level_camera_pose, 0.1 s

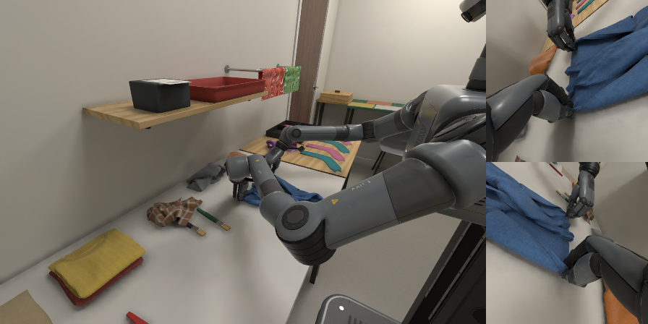R 142 514 924, -7 100 5, -82 -3 -57, 0, tips 15 43 123, 24 54 125, 6 52 126, -13 48 121. L 4 515 738, -7 100 4, -14 3 -99, 0, tips 16 -45 123, 24 -56 125, 6 -50 126, -13 -47 121. Base. Camera 1317, 1 43 90, 100 -2 0
R536628481493600505418497443000t500500500i500500500m500500500r500500500 L501629435493600504486503401000t500500500i500500500m500500500r500500500 B500500500

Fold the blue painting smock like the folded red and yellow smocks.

R533627483493600506417497444000t508537477i498477489m500484491 L499627435493600504487503401000t508462476i498525487m500515491
